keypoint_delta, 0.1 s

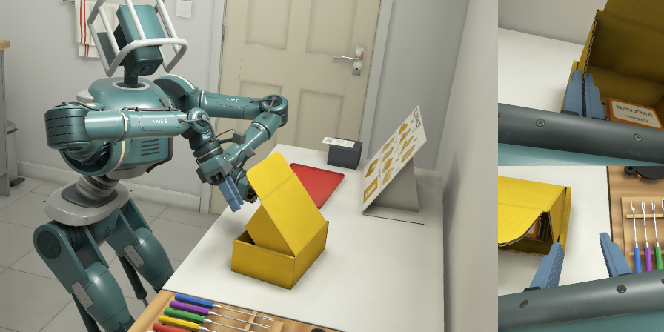R 26 609 1373, 54 81 -24, -13 -20 -97, 48. L 157 684 1606, 91 13 -38, -39 -2 -92, 2. Base. Camera 1609, 3 35 94, 100 -9 0

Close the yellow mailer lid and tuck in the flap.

R511474480472518512507500502 L502501498504501510500500502
